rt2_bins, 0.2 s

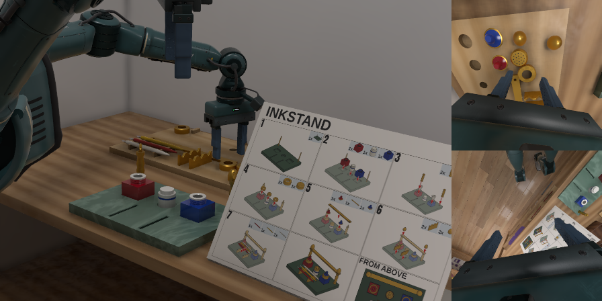R 332 -117 401, 0 0 -100, 0 100 0, 110. L 525 492 58, 0 0 -100, -92 -38 0, 56. Base. Camera 213 -1132 613, 17 93 -32, 98 -17 3

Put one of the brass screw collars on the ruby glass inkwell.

0 128 128 128 128 128 128 0 128 128 121 128 128 128 125 128 128 128
